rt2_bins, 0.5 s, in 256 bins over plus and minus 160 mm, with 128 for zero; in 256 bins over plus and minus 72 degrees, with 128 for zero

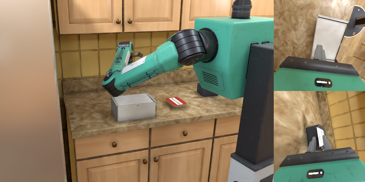R 558 -465 83, 94 23 -23, 26 -8 96, 24. L 663 165 200, -2 -14 -99, -98 22 -1, 0. Base. Camera -718 946 710, 81 -48 -34, -51 -86 1

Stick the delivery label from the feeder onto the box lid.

0 137 130 125 128 128 128 199 128 128 128 128 128 128 255 128 128 128
